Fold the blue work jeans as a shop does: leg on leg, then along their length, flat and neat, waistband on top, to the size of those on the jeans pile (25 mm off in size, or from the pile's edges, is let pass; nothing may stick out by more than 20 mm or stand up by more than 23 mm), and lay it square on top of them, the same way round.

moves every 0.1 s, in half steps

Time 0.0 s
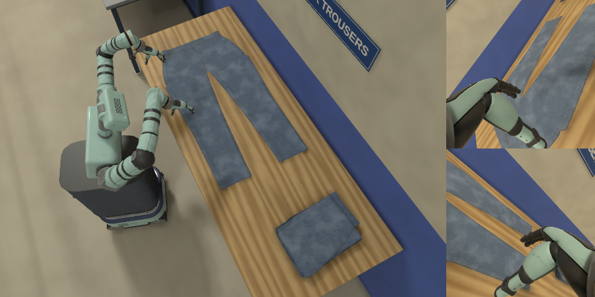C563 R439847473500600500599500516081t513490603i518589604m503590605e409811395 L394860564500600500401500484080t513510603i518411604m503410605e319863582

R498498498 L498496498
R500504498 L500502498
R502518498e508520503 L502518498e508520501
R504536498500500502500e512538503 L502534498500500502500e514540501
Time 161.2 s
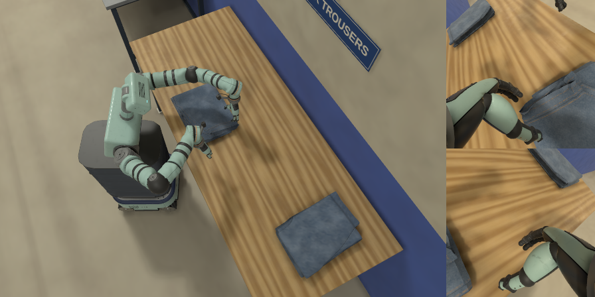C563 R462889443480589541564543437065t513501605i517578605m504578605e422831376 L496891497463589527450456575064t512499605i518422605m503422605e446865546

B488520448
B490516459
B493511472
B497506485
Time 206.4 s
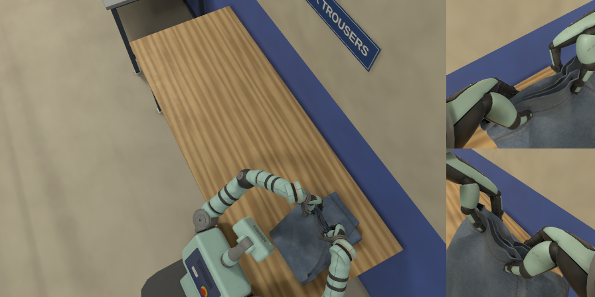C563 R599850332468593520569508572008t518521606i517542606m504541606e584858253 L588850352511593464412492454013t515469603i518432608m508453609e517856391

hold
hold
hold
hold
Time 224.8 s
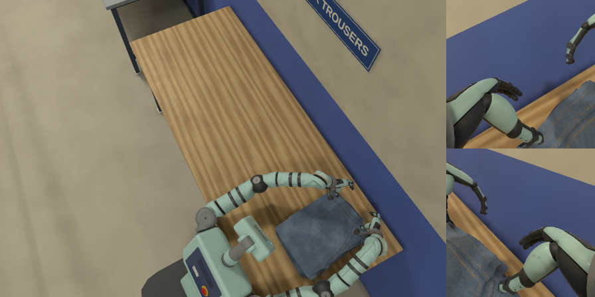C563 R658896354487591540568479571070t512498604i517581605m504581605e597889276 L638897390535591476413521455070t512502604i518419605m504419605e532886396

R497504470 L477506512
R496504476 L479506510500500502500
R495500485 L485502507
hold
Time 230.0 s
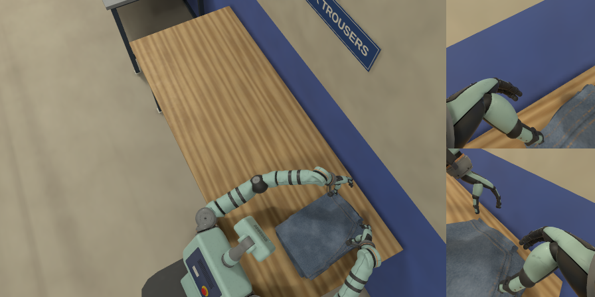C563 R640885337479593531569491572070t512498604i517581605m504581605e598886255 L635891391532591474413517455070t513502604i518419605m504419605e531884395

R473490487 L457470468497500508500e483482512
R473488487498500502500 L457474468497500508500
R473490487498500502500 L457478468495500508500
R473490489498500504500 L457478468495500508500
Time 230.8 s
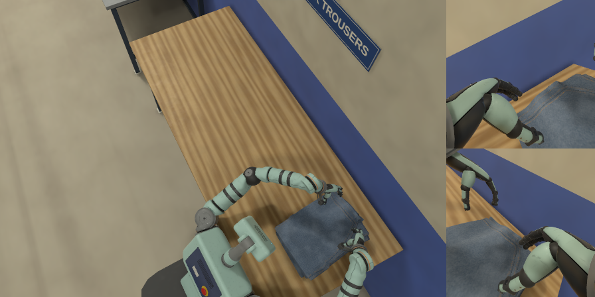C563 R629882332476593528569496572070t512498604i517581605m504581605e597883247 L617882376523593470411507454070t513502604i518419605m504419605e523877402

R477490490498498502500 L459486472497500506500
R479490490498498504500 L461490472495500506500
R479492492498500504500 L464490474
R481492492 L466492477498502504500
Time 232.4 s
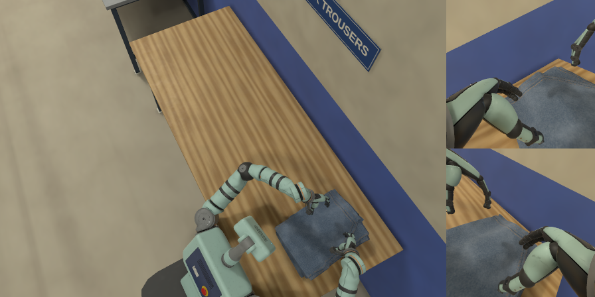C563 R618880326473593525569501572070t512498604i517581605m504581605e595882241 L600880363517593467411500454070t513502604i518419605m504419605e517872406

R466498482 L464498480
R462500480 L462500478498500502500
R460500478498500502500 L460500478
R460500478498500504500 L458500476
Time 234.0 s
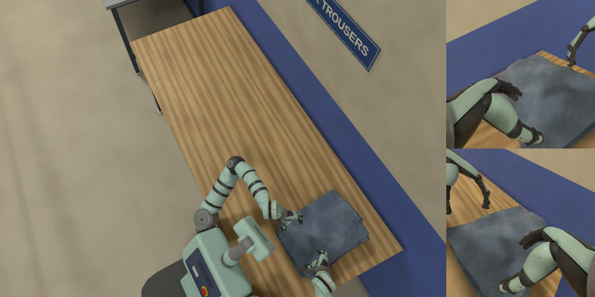C563 R588883309470593522569505572070t512498604i517581605m504581605e585880219 L569883344513593465411495454070t513502604i518419605m504419605e504863410

L496498500
R498496502
hold
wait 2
R498496502
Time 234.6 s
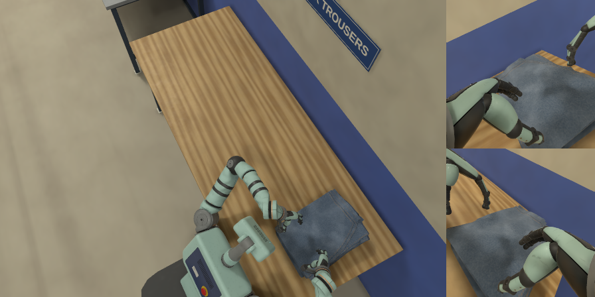C563 R588883309470593522569505573070t512498604i517581605m504581605e585880219 L569883344513593465411495454070t513502604i518419605m504419605e504863410

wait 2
R498496500
hold
R500496502t501504500i501497500m500497500
R507498507500502500500t501506500i501495500m500495500
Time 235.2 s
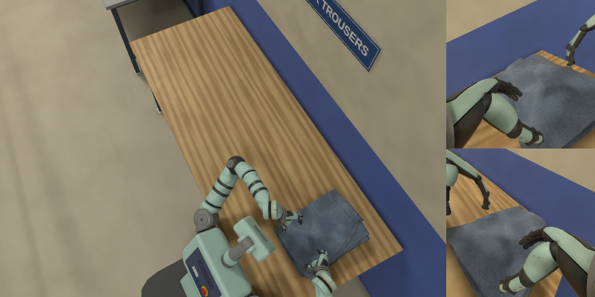C563 R589883309470593522569505573069t512499604i517580605m504580605e585880219 L569883344513593465411495454070t513502604i518419605m504419605e504863410

R519500514498504498500t500506500i500495500m500495500
R524502520498504496500t500506500i500495500m500495500
R528502523t500506500i500494500m500495500
R532502523498504496500t500505500i500495500m500495500
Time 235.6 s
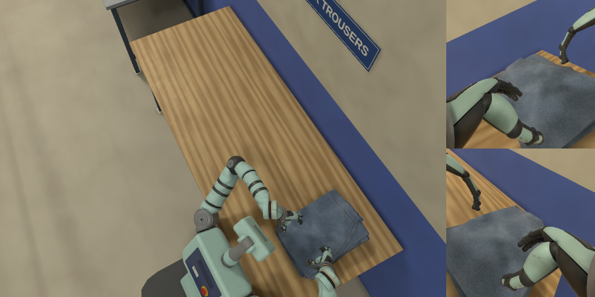C563 R595884313472593522570505571054t513506604i518573605m504574605e588881223 L569883344513593465411495454070t513502604i518419605m504419605e504863410

R534504525499504494500t500505500i500495500m500495500e514500525
R533504529499504494500t500505500i500495500m500495500
R537504530499504494500t500505500i500495500m500495500
R539504530499506494500t500504500i500495500m500495500
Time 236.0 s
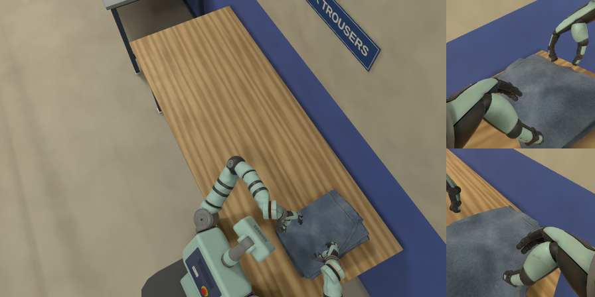C563 R603885319476595521572503569042t513512604i518567605m504567605e591880230 L569883344513593465411495454070t513502604i518419605m504419605e504863410

R541506532499506494500t500504500i500495500m500495500
R541506532499506492500t500504500i500495500m500495500
R543506534499506492500t500504500i500495500m500495500
R543504534499506492500t500504500i500495500m500495500
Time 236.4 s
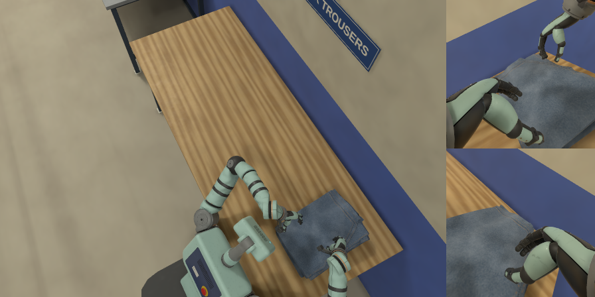C563 R613887327481596520575501566032t513517604i518561605m504561605e594881238 L569883344513593465411495454070t513502604i518419605m504419605e504863410

R543504534499506492500t500504500i500495500m499495500
R543506534499506492500t500504500i500495500m499495500
R541506534499506492500t500504500i500495500m500495500
R539504534499506492500t500504500i500495500m500495500
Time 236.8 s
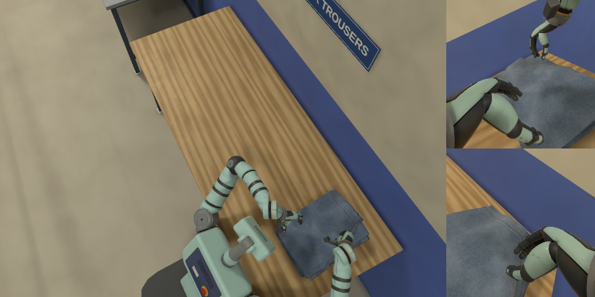C563 R623889335487597519578498563021t513521604i518555605m503555605e596882247 L569883344513593465411495454070t513502604i518419605m504419605e504863410

R537504534499506490500t500504500i500495500m500495500
R535502534499508490500t500504500i500495500m500495500
R535502534499508492500t500504500i500495500m500495500
R535502534499506492500t500504500i500495500m500495500
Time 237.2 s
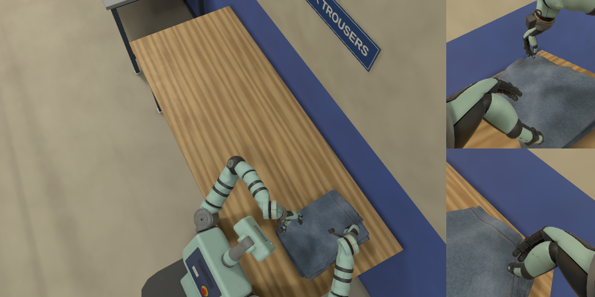C563 R632891342493598518581495559010t513526604i518549606m503549605e597883257 L569883344513593465411495454070t513502604i518419605m504419605e504862410

R533504531499506490500t500504500i500494500m500495500
R531504529499506490500t500505500i500494500m500495500
R531504529499506492500t500505500m500496500
R531504529499506492500t500505500
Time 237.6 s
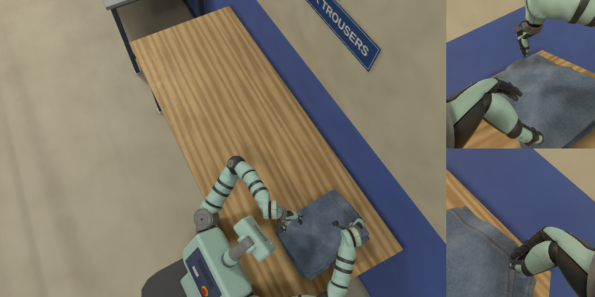C563 R640892349499599517583491555000t513531605i518542606m503543605e597883266 L569883344513593465411495454070t513502604i518419605m504419605e504862410

R531506527499504492500t500505500
R532510523501504494500t500503500
R532514521t500505498i500497499m500498499
R530518521t500504498i500498499
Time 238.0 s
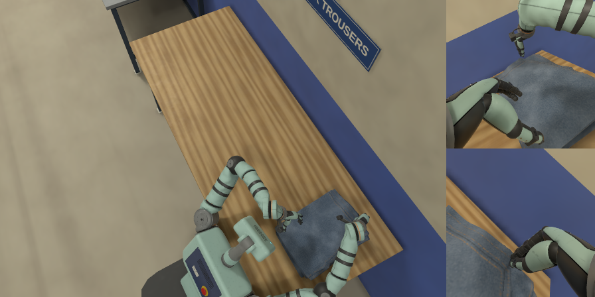C563 R648895355503599516584489553000t513533605i518541605m503542605e596885275 L569883344513593465411495454070t513502604i518419605m504419605e504862410

R524520519
R513514509t501505499i499498499
R502508502t501505499
R498506498
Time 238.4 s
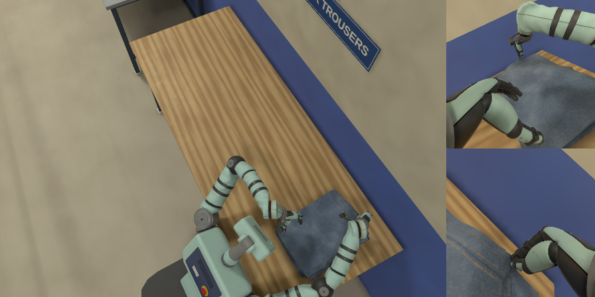C563 R652899358503599516584488553000t512533605i517540605m503541605e595886279 L569883344513593465411495454070t513502604i518419605m504419605e504862410

R498508498
R498512498
R496514498t502510496i500493497m500497499
R496512500t503522490i498485493m501493497
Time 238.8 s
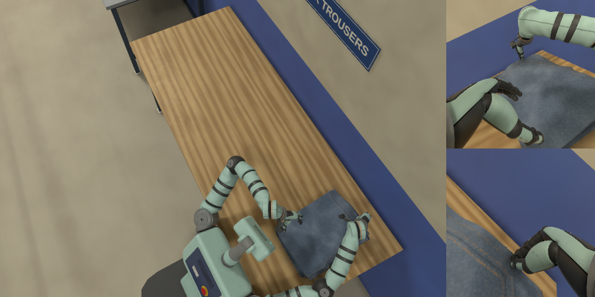C563 R652903358504599516584488553000t512533605i518539604m503540605e596888277 L569883344513593465411495454070t513502604i518419605m504419605e504863410

R498510500t505532482i497479487m501490494
R498512500t506531482m501490494
R496512498
R496508498t506526484i497483489
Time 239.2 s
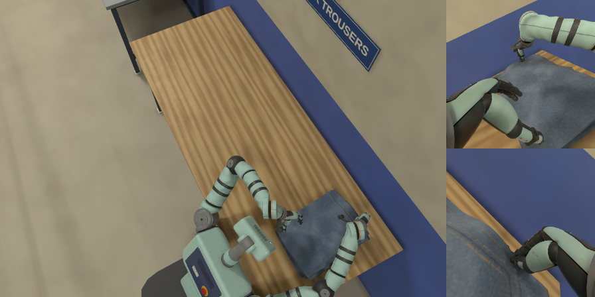C563 R652906358504599517584488553000t511539602i517535603m504540605e597890277 L569883344513593465411495454070t513502604i518419605m504419605e504862410

R498504498
R498502498
hold
hold
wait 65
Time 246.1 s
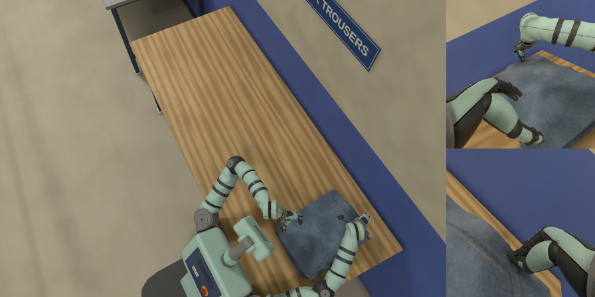C563 R653907358504599517584488553000t511539602i517536603m504540605e597891276 L569883344513593465411495454070t513502604i518419605m504419605e504863410

R496502500
R496504500
R498506498
R498506498
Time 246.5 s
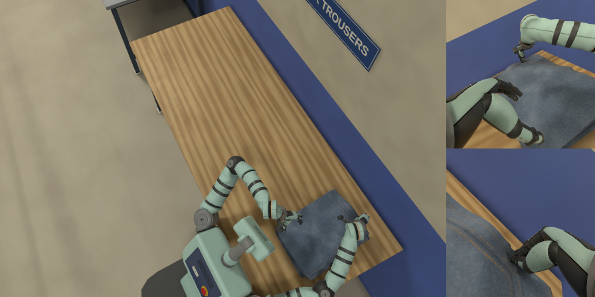C563 R653908358504599517584488553000t511539602i517536603m504540605e597891276 L569883344513593465411495454070t513502604i518419605m504419605e504862410

hold
hold
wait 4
R498496500
R498486498
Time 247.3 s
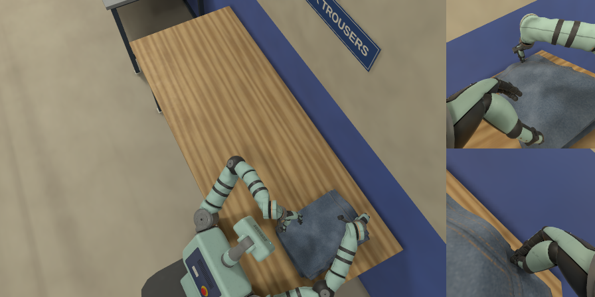C563 R653907358503599517584488553000t511539602i517536603m504540605e597891277 L569883344513593465411495454070t513502604i518419605m504419605e504863410

R496480498
R494474497
R494470497
R494470495
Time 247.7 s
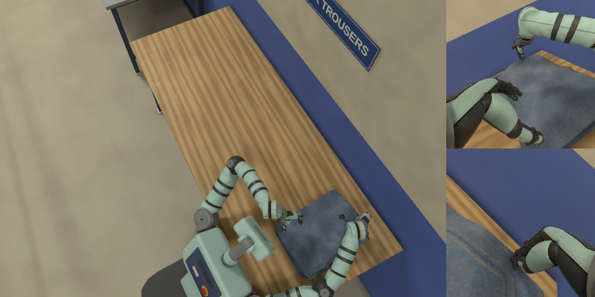C563 R652902358503599517584488553000t511539602i517536603m504540605e596889278 L569883344513593465411495454070t513502604i518419605m504419605e504862410

R495474491
R495474487
R496476481
R494478475e501490488
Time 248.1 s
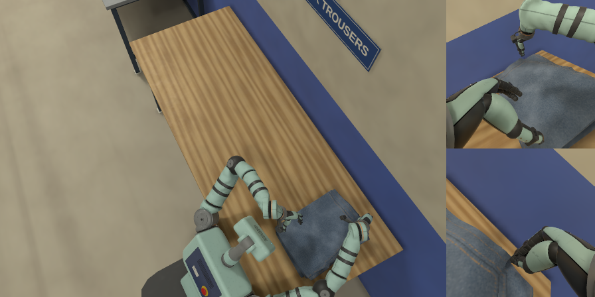C563 R652897355504599517584488553000t511539602i517536603m504540605e596886276 L569883344513593465411495454070t513502604i518419605m504419605e504862410

R495482473t504516493i499493496m500495497e502490484
R495484473t503510495i500497498m500497498
R494488475t502508496i501497499m500498499
R496490480t501500499i501501501m500501500
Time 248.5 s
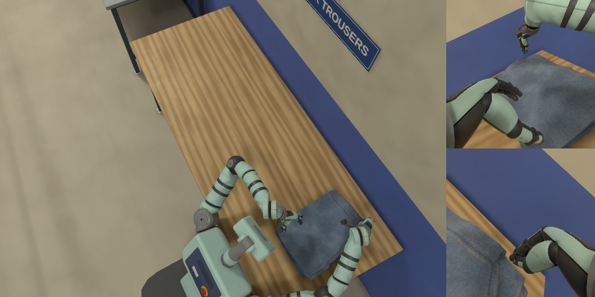C563 R652894349504599517584488553000t511539602i520538604m503541605e597884271 L569883344513593465411495454070t513502604i518419605m504419605e504862410

R497492488t500497500i500503501
Rt500498500
hold
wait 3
R496498498
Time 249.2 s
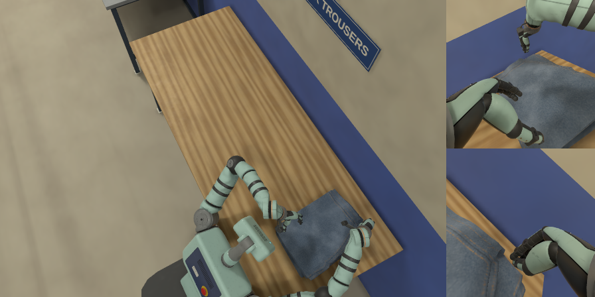C563 R652894348504599517584488553000t511537602i519540605m503542605e597884270 L569883344513593465411495454070t513502604i518419605m504419605e504862410

hold
R498498498
hold
hold
R493492491 L510496503502500498500t500497500i500504500m500503500
